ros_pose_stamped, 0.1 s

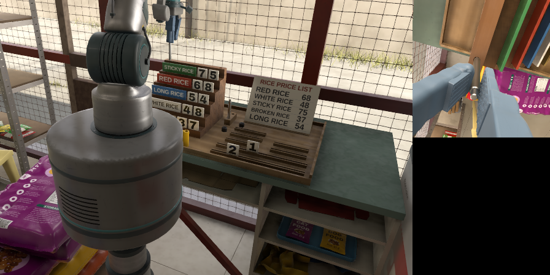R 650 208 317, -2 4 -100, -100 -1 2, 11. Base. Camera -620 -513 594, 82 35 -45, 41 -91 5
pose: {position: {x: 0.6499, y: 0.2078, z: 0.3167}, orientation: {x: -0.711, y: 0.703, z: 0.023, w: 0.008}}
gripper: {position: 0.0105}
base: {forward: 0.0000, left: 0.0000, turn_left: 0.000}

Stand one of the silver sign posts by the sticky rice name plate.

pose: {position: {x: 0.6502, y: 0.2079, z: 0.3112}, orientation: {x: -0.711, y: 0.703, z: 0.023, w: 0.008}}
gripper: {position: 0.0070}
base: {forward: 0.0001, left: 0.0001, turn_left: 0.000}
